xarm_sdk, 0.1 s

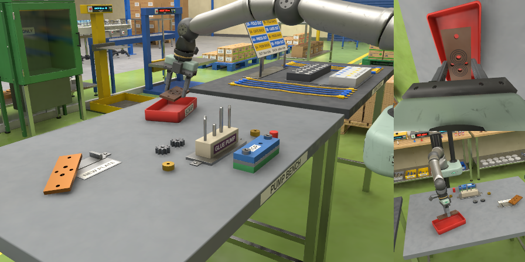R 817 -24 87, 24 7 -97, -94 -25 -25, 56. Base. Camera 3 1016 383, 54 -78 -32, -82 -57 -1
arm.set_servo_cartesian([817.2, -23.6, 87.2, -165.6, 0.2, -75.0])
arm.set_gripper_position(432)
base.move(0.0, 0.0, 0.0)

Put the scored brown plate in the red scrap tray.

arm.set_servo_cartesian([830.3, -10.9, 77.2, -165.1, 0.2, -74.0])
arm.set_gripper_position(352)
base.move(-0.1, 0.2, 0.0)
